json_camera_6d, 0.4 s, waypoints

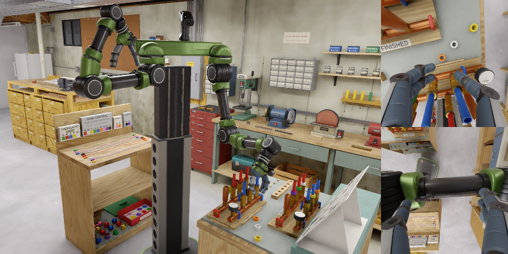R -314 -306 1406, -2 96 27, -61 20 -76, 126, tips 0 -75 146, 12 74 147, -12 74 147. L 342 322 1465, -2 98 19, -85 8 -53, 35, tips 0 27 145, 12 -26 146, -12 -26 147. Base. Camera 1733, 3 -96 -27
{"right": {"position": [-0.314, -0.306, 1.406], "rotation": [0.789, 0.182, -0.586, -0.613, 0.199, -0.764], "gripper": 0.126, "thumb": [0.000, -0.075, 0.146], "index": [0.012, 0.074, 0.147], "middle": [-0.012, 0.074, 0.147]}, "left": {"position": [0.342, 0.322, 1.465], "rotation": [0.534, 0.170, -0.828, -0.845, 0.079, -0.529], "gripper": 0.035, "thumb": [0.000, 0.027, 0.145], "index": [0.012, -0.026, 0.146], "middle": [-0.012, -0.026, 0.147]}, "base": [0.000, 0.000, 0.000]}

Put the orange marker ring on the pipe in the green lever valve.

{"right": {"position": [-0.314, -0.306, 1.406], "rotation": [0.790, 0.182, -0.586, -0.613, 0.199, -0.764], "gripper": 0.126, "thumb": [0.000, -0.075, 0.146], "index": [0.012, 0.074, 0.147], "middle": [-0.012, 0.074, 0.147]}, "left": {"position": [0.338, 0.452, 1.502], "rotation": [0.571, 0.232, -0.787, -0.820, 0.132, -0.556], "gripper": 0.035, "thumb": [0.000, 0.027, 0.145], "index": [0.012, -0.026, 0.146], "middle": [-0.012, -0.026, 0.147]}, "base": [0.000, 0.000, -0.001]}
